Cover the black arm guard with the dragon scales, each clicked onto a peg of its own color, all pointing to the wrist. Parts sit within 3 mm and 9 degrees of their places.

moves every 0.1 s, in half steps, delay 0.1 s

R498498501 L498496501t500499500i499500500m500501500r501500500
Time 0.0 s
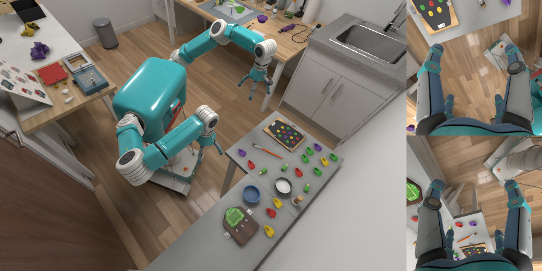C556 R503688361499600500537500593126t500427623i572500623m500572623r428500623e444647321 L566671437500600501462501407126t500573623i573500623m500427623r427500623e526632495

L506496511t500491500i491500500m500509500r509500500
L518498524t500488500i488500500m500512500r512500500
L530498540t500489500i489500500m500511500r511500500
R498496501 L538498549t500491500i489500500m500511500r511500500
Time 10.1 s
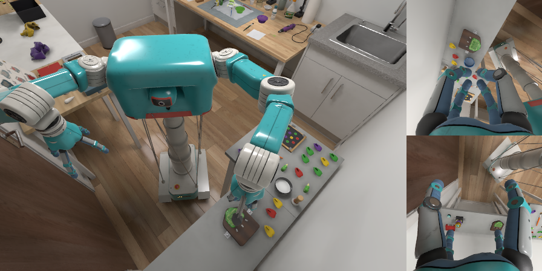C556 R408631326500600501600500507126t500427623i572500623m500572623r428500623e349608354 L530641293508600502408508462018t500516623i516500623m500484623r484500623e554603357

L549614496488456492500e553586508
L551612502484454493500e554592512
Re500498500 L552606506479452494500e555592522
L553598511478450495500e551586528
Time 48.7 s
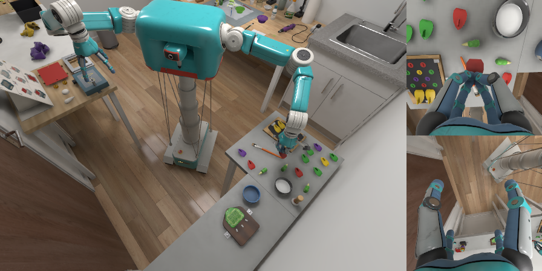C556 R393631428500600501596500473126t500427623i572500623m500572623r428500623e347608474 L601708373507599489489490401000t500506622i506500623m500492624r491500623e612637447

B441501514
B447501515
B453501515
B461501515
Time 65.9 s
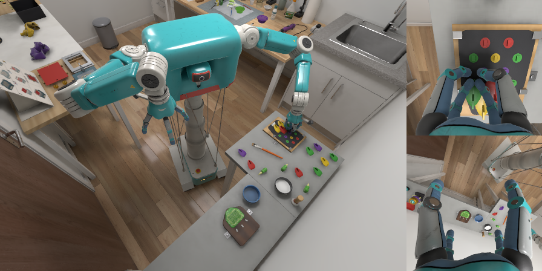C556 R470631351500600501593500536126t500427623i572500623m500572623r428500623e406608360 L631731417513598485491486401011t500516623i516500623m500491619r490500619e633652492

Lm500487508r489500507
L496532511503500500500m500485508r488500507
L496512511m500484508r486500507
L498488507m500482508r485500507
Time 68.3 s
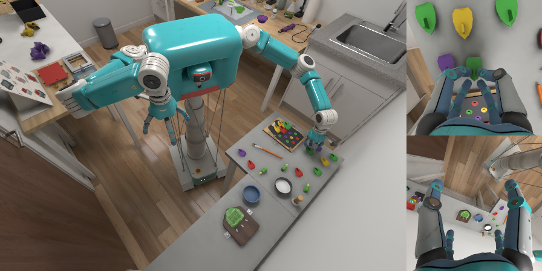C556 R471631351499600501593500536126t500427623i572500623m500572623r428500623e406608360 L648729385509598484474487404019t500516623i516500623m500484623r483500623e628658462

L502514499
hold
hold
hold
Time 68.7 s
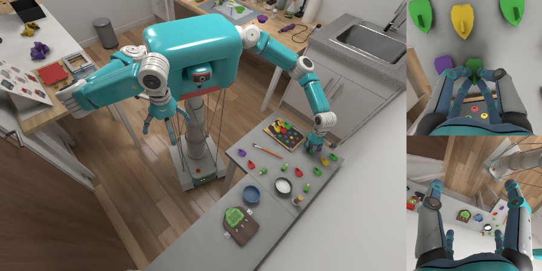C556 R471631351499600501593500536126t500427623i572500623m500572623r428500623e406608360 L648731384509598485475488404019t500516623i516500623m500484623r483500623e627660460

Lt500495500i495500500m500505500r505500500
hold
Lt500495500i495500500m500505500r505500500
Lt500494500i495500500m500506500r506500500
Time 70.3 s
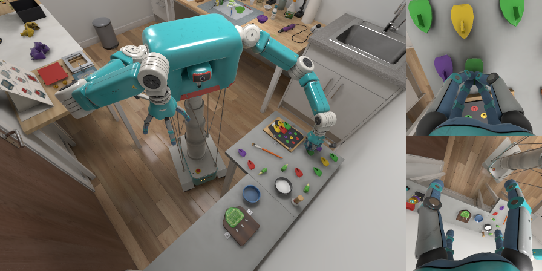C556 R470631351499600501593500536126t500427623i572500623m500572623r428500623e406608360 L648731384509598485475488404002t500506623i507500623m500491624r491500624e627660460

Li491500495m500512494
L498486501t500493496r512500494
L495464504
L483446514500496500500
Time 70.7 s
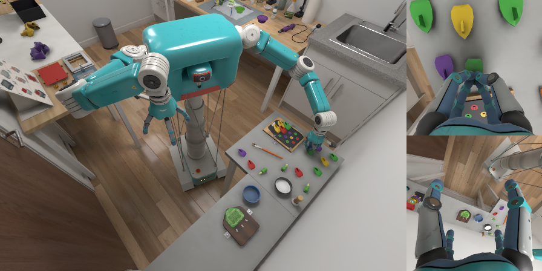C556 R471631351499600501593500536126t500427623i572500623m500572623r428500623e406608360 L648730384509598485475488404002t500506623i507500623m500491624r491500624e627660461

L457440530500492500500i490500494r512500493
L436450545501492502500m500513493
L425466554501492502500t500492496r513500493
L421482558501490502500t500492495i489500493m500514492r514500492
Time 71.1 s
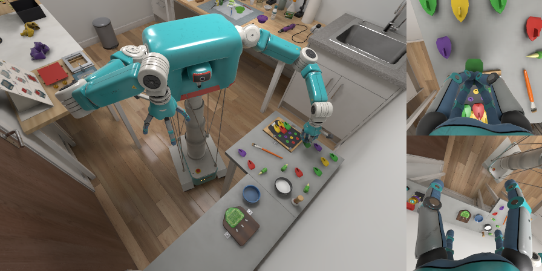C556 R471631351499600501593500536126t500427623i572500623m500572623r428500623e406608361 L638719391510598486479488403002t500506623i507500623m500491624r491500624e631654469

L418490557501490502500
L416494556503490503500
L419498556503490503500i489500494
L428506551501492502500
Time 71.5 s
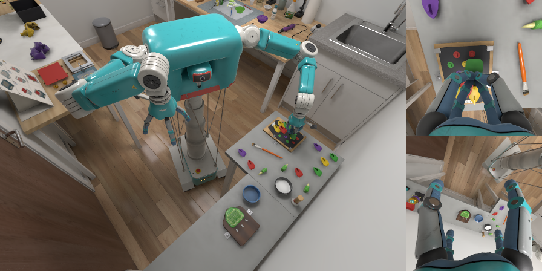C556 R471631351499600501593500536126t500427623i572500623m500572623r428500623e406608360 L621717404510599487487488402002t500506623i506500622m500491624r491500624e633651479

L441514541501492502500
L460522527
L480528514
L492522506
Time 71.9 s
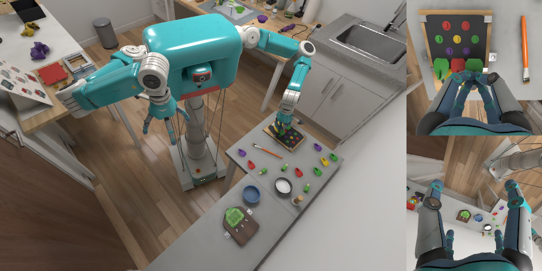C556 R470631351499600501593500536126t500427623i572500623m500572623r428500623e406608360 L611721411510599488491489401002t500506623i506500623m500491624r491500624e633653483

L497510503
hold
hold
L500496500
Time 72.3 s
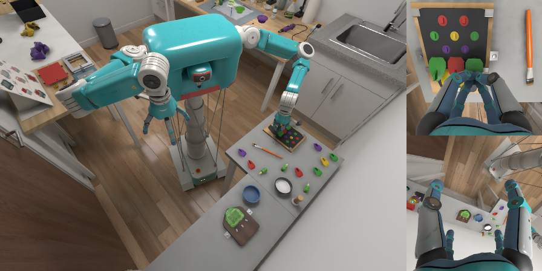C556 R470631351499600501593500536126t500427623i572500623m500572623r428500623e406608360 L610724412510599488491489401002t500506623i506500623m500491624r491500624e632655483

L502500499
L502506499501498504500
L500510500
L500508500501500502500
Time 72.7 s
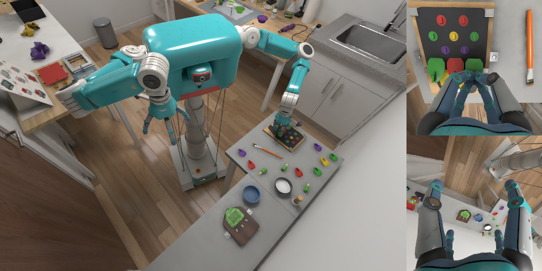C556 R470631351499600501593500536126t500427623i572500623m500572623r428500623e406608361 L610725411508599489492489401002t500506623i506500623m500491624r491500624e632656483

L498504501
L500500500r514499493
Lr514499493
L501498502r514499493
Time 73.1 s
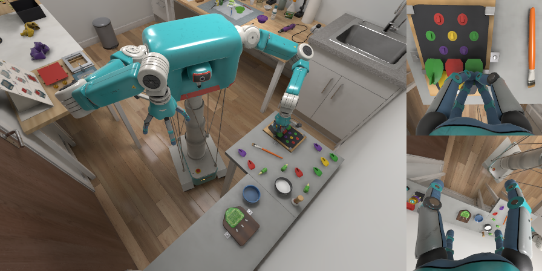C556 R470631351500600501593500536126t500427623i572500623m500572623r428500623e406608361 L610726411508599489492490401002t500506623i506500623m500491624r491500624e632657482

Lm501514492r514499492
Lt500496498i494500497m500507496r507500496
L502498499t500499500i499500500m500501500r500500499
L503498497t500502500i502500500m500499500r498500500
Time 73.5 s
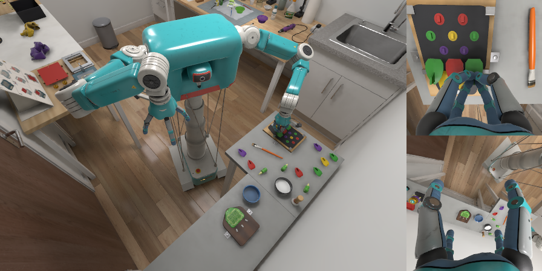C556 R470631351499600501593500536126t500427623i572500623m500572623r428500623e406608361 L610726411508599489492490401002t500506623i507500623m500491624r491500624e632656482

L505498496t500503500i503500500m500497500r498500500
L506500492499500498500t500504499i504500499m500496499r497500499
L510502487497500497500t500507500i507500500m500493499r493500499
L514504483498500494500r494500499
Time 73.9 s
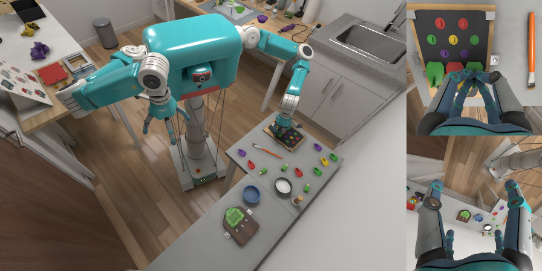C556 R471631351499600501593500536126t500427623i572500623m500572623r428500623e406608361 L611727410508599489492490401009t500510623i510500623m500487624r488500624e632657482

L519506479498500494500m500497500r496500500
L516506482498500494500t500502500i503500500r499500500
L510506490
L503512497t500501500
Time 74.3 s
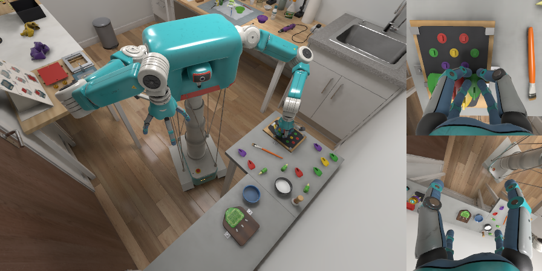C556 R471631351499600501593500536126t500427623i572500623m500572623r428500623e406608361 L615728406512598487492488401018t500515623i515500623m500483623r483500623e631658479

L500522500
L498532504
L498542504r499500501
L498542507
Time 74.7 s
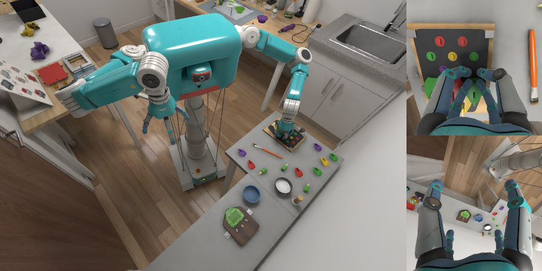C556 R470631351500600501593500536126t500427623i572500623m500572623r428500623e406608361 L616731404513598486491487401014t500516623i516500623m500489620r488500620e630660478

L498536510503500503500m500492505r494500504
Lm500490506r492500505
Lm500489506r490500506
Lm500487507r489500506
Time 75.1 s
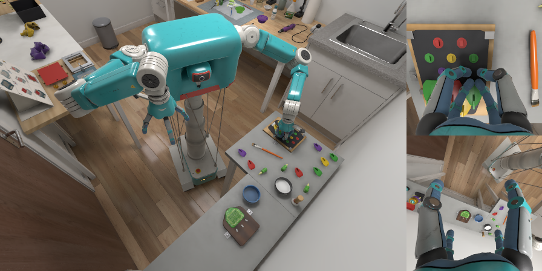C556 R470631351500600501593500536126t500427623i572500623m500572623r428500623e406608360 L616731404512598486491487401012t500516623i516500623m500491619r490500619e630660478

L496522511m500486508r488500507
L496498511m500484508r486500507
L511474507m500482508r485500507
L533450499500498500500m500483506r485500506
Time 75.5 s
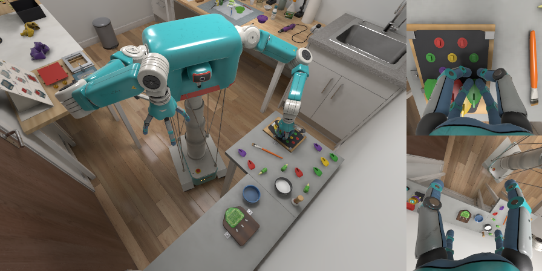C556 R471631350499600501593500536126t500427623i572500623m500572623r428500623e406608360 L616730404512598487491488401016t500516623i516500623m500487623r486500623e631660478

L561442486499496498500m500493502r493500502
L582458477500494500500m500505498r504500498
L594478472498494501500m500509496r508500496
L596486472498494501500
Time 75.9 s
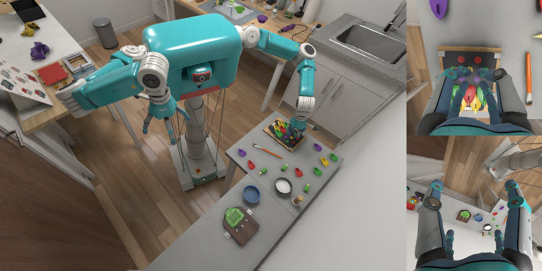C556 R470631351500600501593500536126t500427623i572500623m500572623r428500623e406608361 L630721401512598488495488401026t500516623i516500623m500477626r478500626e633654478

L596490472m500505498
L594494472499496498500
L585500474499494498500r501500500
L573504479
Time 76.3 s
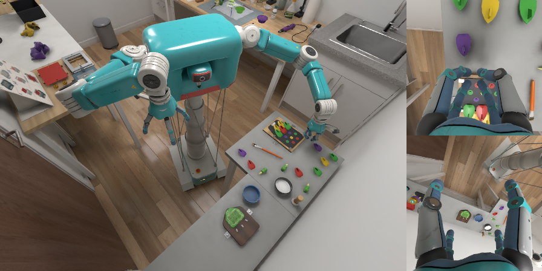C556 R470631351500600501593500536126t500427623i572500623m500572623r428500623e406608361 L650720394512598487498488401019t500516623i516500623m500483623r483500623e632653472

L553508485500498500500
L532514492
L516514497499498498500
L506508501
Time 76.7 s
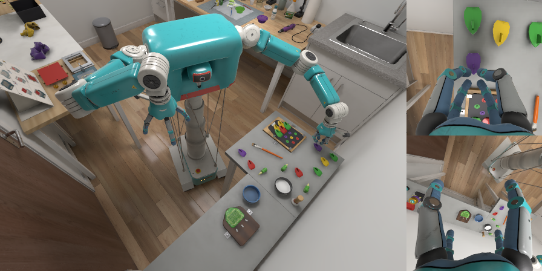C556 R470631351500600501593500536126t500427623i572500623m500572623r428500623e406608361 L660723391512599488500488401019t500516623i516500623m500484623r484500623e630654465

L501500502
hold
hold
L500510500500498500500
L502524499
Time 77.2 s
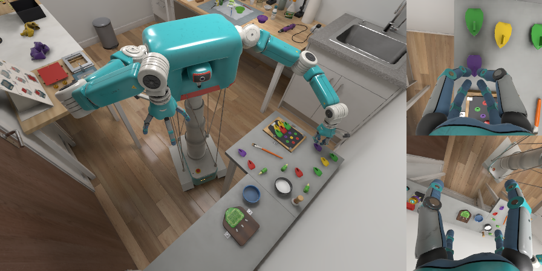C556 R470631351499600501593500536126t500427623i572500623m500572623r428500623e406608361 L661724391513598488500487401019t500516623i516500623m500484623r484500623e630655464

L500528497500498500500
L502524499
L500518500
L501512502
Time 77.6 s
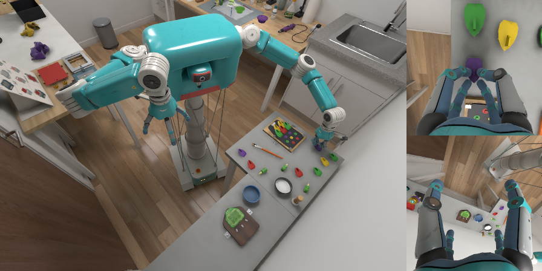C556 R471631351499600501593500536126t500427623i572500623m500572623r428500623e406608361 L661730390513598488502488401019t500516623i516500623m500484623r484500623e628658462

L501506502
hold
hold
hold
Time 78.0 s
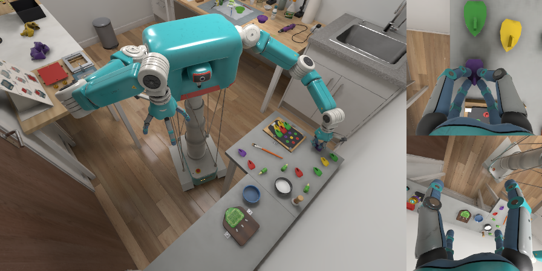C556 R471631351499600501593500536126t500427623i572500623m500572623r428500623e406608361 L661731390513598488502488401019t500516623i516500623m500484623r484500623e627659461

Lt500495500i496500500m500505500r505500500
hold
Lt500495500i495500500m500506500r505500500
Lt500495500i495500500m500506500r506500500
Lt500495500i495500500m500506500r505500500
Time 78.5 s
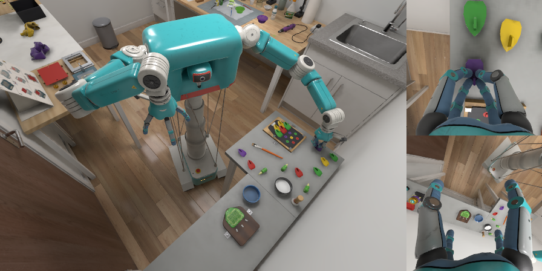C556 R471631351499600501593500536126t500427623i572500623m500572623r428500623e406608361 L661731390513598488502488401010t500512623i513500623m500488624r488500623e627659461

Lt500495500i495500500m500506500r502500500
Lt500495500i495500500m500501499r500500499
Lt500495500i494500500
Lt500498499i496500499m500505498r504500498
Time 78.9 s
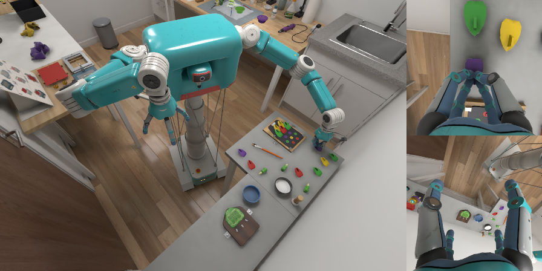C556 R470631351500600501593500536126t500427623i572500623m500572623r428500623e406608361 L661731390513598488502488401003t500507624i509500624m500490625r489500624e627659461

Lt500495496i493500495m500511495r509500496
Lt500492494i488500492m500516492r514500493
Lt500491494i488500492m500516491r514500493
hold
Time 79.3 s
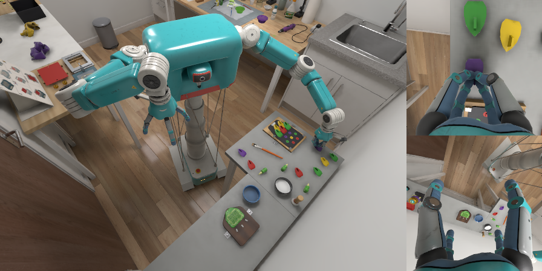C556 R470631351499600501593500536126t500427623i572500623m500572623r428500623e406608361 L661731390513598488502488401002t500506623i507500623m500491624r490500623e627659461

Lm500515492
hold
hold
L494474505
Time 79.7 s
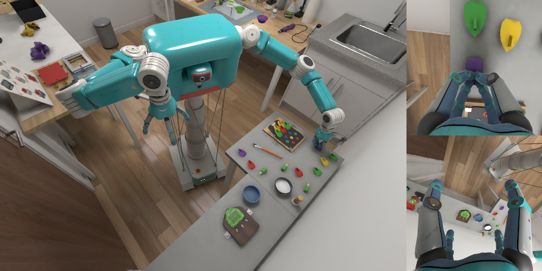C556 R470631351499600501593500536126t500427623i572500623m500572623r428500623e406608361 L661731390513598488502488401001t500506623i507500623m500492624r491500623e627659461

L483452514
L459444532498504501500
L431454552498506501500
L416466562499506498500
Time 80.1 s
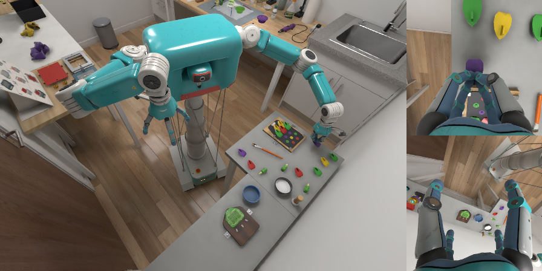C556 R471631351499600501593500536126t500427623i572500623m500572623r428500623e406608361 L655723395512598487500487401001t500506623i507500623m500492624r491500623e631655468

L411476565500506500500
L413482564498508501500
L412488563498508501500e503480560
L422500554498506501500
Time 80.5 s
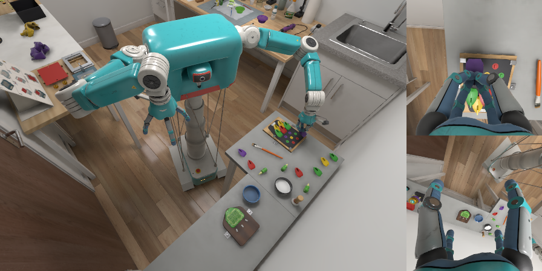C556 R471631351499600501593500536126t500427623i572500623m500572623r428500623e406608361 L637718408513598485495486401001t500506623i507500623m500492624r491500623e634648485

L439512545500504500500
L463522528
L482528512501502502500
L494518502
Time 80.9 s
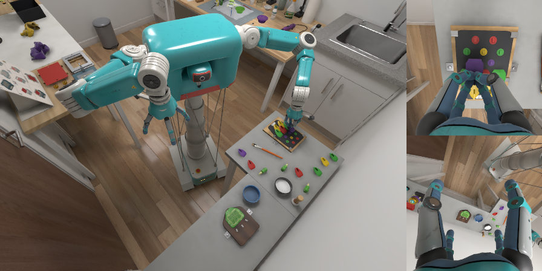C556 R470631351499600501593500536126t500427623i572500623m500572623r428500623e406608360 L626722416512598485492486401001t500506623i507500623m500492624r491500623e634647492

Lm501515491
Lm501515491
L498498501m501515491
Lm501515492r512499494
L500504503503500500500m501515492r512499494
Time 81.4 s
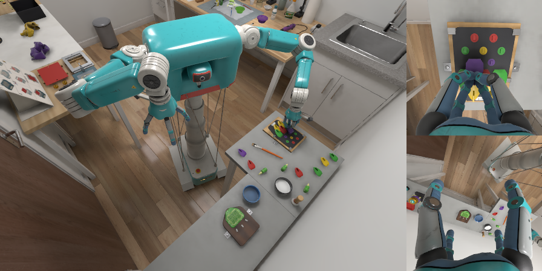C556 R470631351499600501593500536126t500427623i572500623m500572623r428500623e406608360 L626724416512598485492486401001t500506623i507500623m500492624r491500623e634649492

L500508503m501515491
L500510500503502500500m501515491r512499493
L500508500m501515491r512499493
L500506500m501515491r512499493
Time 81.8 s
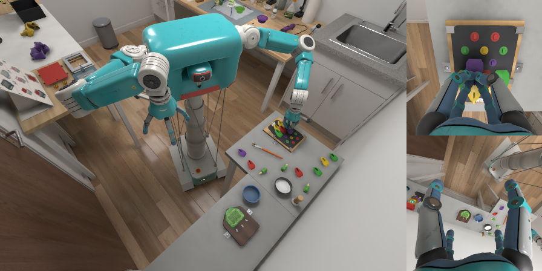C556 R470631351499600501593500536126t500427623i572500623m500572623r428500623e406608361 L626726416511598487491488401001t500506623i507500623m500492624r491500623e634650491

L500504503m501515491r512499493
Lm501515491r512499493
Lm501515492r512499494
Lm501515492r512499494
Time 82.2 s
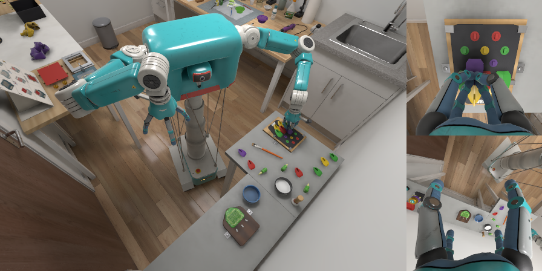C556 R470631351499600501593500536126t500427623i572500623m500572623r428500623e406608360 L626727417511598487491488401001t500506623i507500623m500492624r491500623e633651491

Lm501515491r512499494
Lt500494496i492500495m501512493r509499495
L500498500t500498499i497500499m500504498r503500499
L502498499t500501500i501500500m500499500r499500500
L503498497t500502500i502500500m500498500r498500500
L505498493t500503500i503500500m500497500r497500500
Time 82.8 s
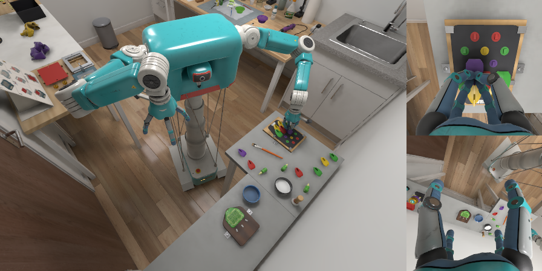C556 R470631351500600501593500536126t500427623i572500623m500572623r428500623e406608360 L626727416511598487491488401003t500507623i508500624m500490625r489500624e633651491

L508500488t500504499i504500499m500496499r496500499
L513502484499500498500t500508500i507500500m500492499r493500499
L518504480m500494499r495500499
L521504478499500498500m500496499r498500500
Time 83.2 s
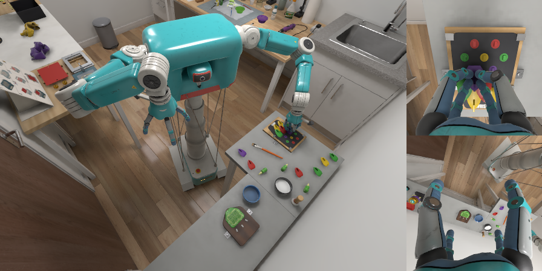C556 R471631351499600501593500536126t500427623i572500623m500572623r428500623e406608360 L628727413512598487491488401014t500513623i513500623m500486623r484500623e633652489

L513506484m500499500
L505508493
L502518499
L500528503
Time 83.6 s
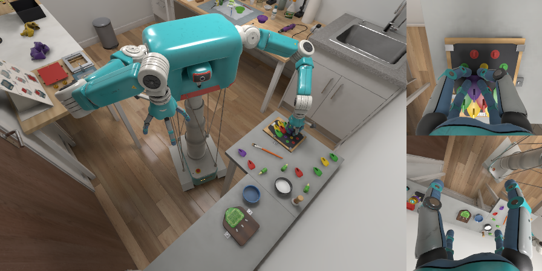C556 R470631351500600501593500536126t500427623i572500623m500572623r428500623e406608360 L631729410512598486491487401019t500516623i516500623m500484623r484500623e633654486

L498538504500500500500
L499546506
L498542507m500495504r496500503
Lm500491506r493500505
